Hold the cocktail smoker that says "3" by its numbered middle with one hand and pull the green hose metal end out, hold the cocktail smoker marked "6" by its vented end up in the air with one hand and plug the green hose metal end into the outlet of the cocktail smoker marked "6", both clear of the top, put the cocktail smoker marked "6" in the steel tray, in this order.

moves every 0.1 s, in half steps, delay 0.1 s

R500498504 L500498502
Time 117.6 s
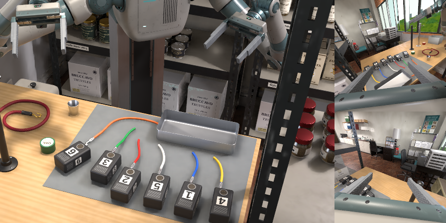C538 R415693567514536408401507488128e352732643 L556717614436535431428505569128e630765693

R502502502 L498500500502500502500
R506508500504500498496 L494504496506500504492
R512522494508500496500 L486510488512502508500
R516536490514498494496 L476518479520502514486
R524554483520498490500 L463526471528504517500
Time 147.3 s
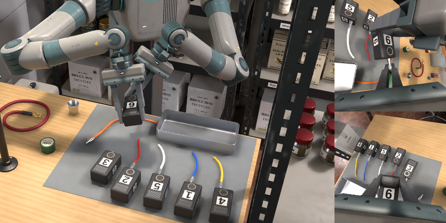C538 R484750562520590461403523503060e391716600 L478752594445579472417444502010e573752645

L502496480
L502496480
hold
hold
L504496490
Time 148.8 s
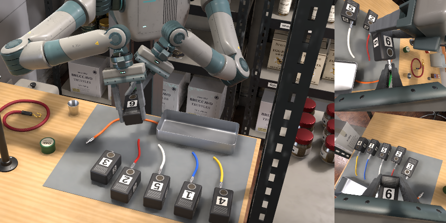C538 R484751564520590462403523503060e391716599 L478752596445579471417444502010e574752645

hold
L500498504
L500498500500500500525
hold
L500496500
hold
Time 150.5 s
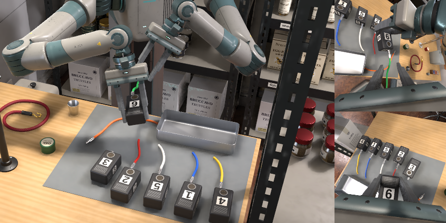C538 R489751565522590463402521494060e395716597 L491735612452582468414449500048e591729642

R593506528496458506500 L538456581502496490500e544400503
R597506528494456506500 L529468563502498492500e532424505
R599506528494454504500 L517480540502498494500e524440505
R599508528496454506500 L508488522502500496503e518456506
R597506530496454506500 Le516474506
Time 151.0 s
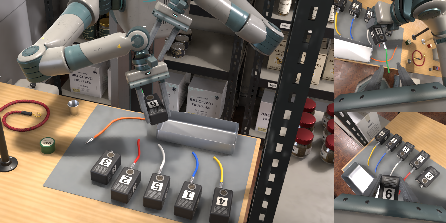C538 R506753569528590467407516467060e407717592 L497728626458584467411455498048e598714643

R599506530496454506500
R597506530494454506500
R597508530494454506500
R597506530494454506500
R597508530496454506500
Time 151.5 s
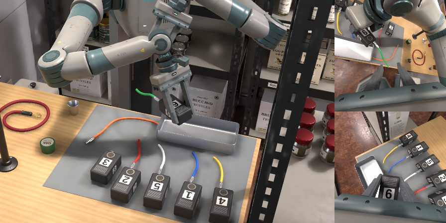C538 R527755575533591474423510437060e424718588 L498728626459585468410456498051e600710643

R597506530496454506500
R597506530496456506500
R597506532494456506500
R595508530494456506500
R589514528494458504500
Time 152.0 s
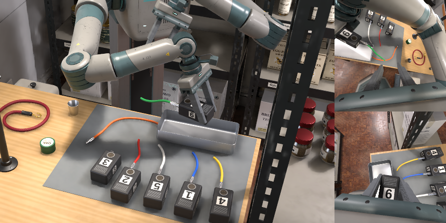C538 R550758581536592484452504413060e446718586 L498727626459585468410456498051e599710643

R579520526496462504500
R560530521496470504500
R542534515498478502500
R522534510498488502500
R508526506
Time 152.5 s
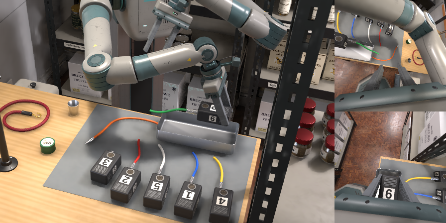C538 R565764585537593491474501404060e457720587 L498727627459585468410456498051e599710643

R502514504
hold
hold
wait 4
R500496504500500502500 L498500502
hold
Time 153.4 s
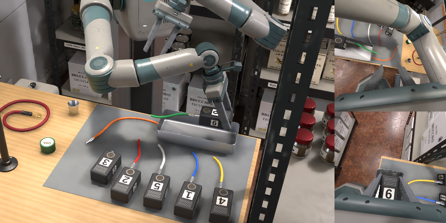C538 R565767585537593491475500403060e458721587 L498727626459585468410456498051e599710643

hold
hold
R500502502
R500510502
R500526502
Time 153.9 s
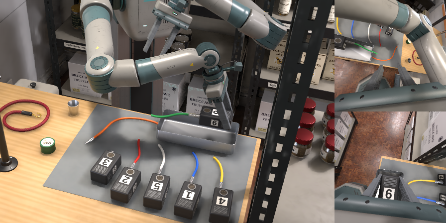C538 R565768585536593491475500403060e458721587 L498728626459585468410456498051e599710643

R500538504
R500552504
R500558504
R500558502
R498552504
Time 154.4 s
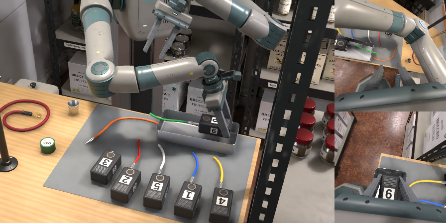C538 R566779585536593491475500403060e458728589 L498728626459585468410456498051e599710643

R500540502
R498530502
R500518502
R500510502500500500518
R500504502
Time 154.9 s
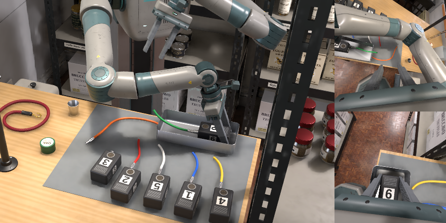C538 R566786585536593491475500403074e457732590 L498728626459585468410456498051e599710643

hold
hold
R498498502
R496490504
R492476504
R484454506
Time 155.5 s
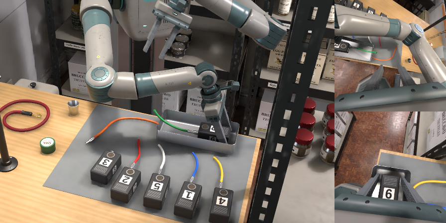C538 R565786585536593491475500403078e457732589 L498728626459585468410456498051e599710643

R476434509498500500503
R468412511
R464398511500500500503
R466394511
R470400511
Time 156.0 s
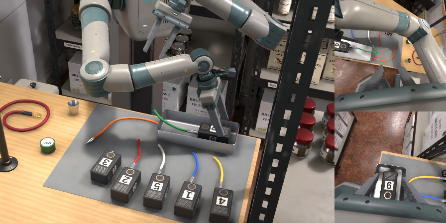C538 R560770587537593490475500403084e452722587 L498728626459585468410456498051e599710643

R478420508
R484444506
R492468504
hold
hold
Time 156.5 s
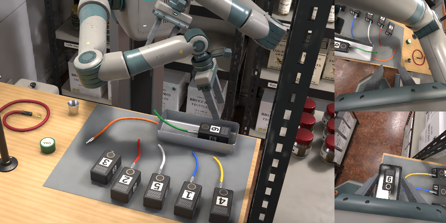C538 R556756588537593490475500403084e450715586 L498728626459585468410456498051e599710643

hold
hold
hold
hold
hold
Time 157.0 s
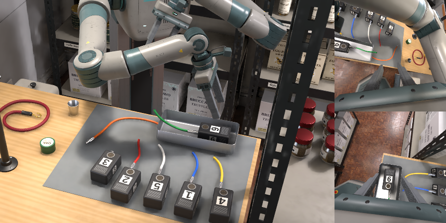C538 R556756588536593491475500403084e450715586 L498728626459585468410456498051e599710643

hold
hold
hold
hold
hold
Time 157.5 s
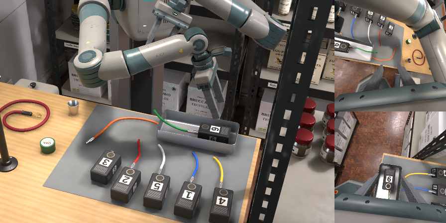C538 R556756588536593491475500403084e450715586 L498728626459585468410456498051e599710643

done
